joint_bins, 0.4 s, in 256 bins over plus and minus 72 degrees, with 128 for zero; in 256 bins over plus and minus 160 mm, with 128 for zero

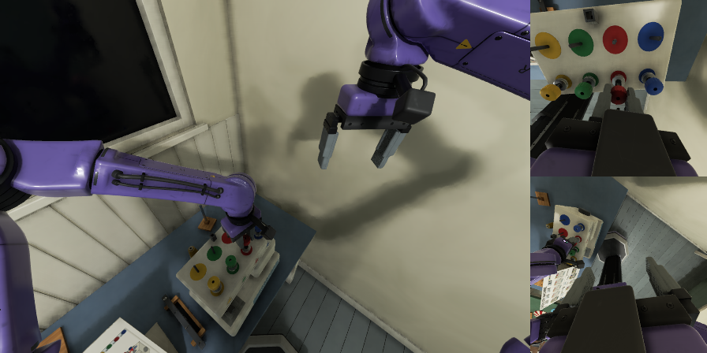R joints 152 41 69 98 7 -134 105, 389 -169 1321, 0 0 -100, 0 -100 0, 94. L joints 133 21 53 117 -39 -70 133, 391 50 1026, 0 0 -100, 64 -77 0, 27. Torso joints 800. Base. Camera 133 -2 1521, 73 -2 -68, -3 -100 0

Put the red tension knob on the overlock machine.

128 128 128 128 128 128 128 255 126 127 126 128 125 131 128 0 128 128 128 128
